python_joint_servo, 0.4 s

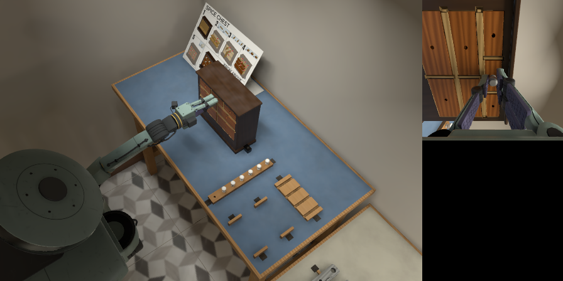R joints -98 67 72 117 -49 -28 66, 787 297 214, 100 0 0, 0 0 100, 15. Torso joints 598. Base. Camera 217 -504 1339, 34 47 -82, 81 -58 0
arm.servo_j([-1.705, 1.167, 1.253, 2.049, -0.853, -0.497, 1.149])
arm.gripper.move(0.015)
torso.move(0.598)
base.move(0.000, 0.000, 0.000)

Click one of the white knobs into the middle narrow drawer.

arm.servo_j([-1.687, 1.165, 1.249, 2.036, -0.841, -0.499, 1.145])
arm.gripper.move(0.000)
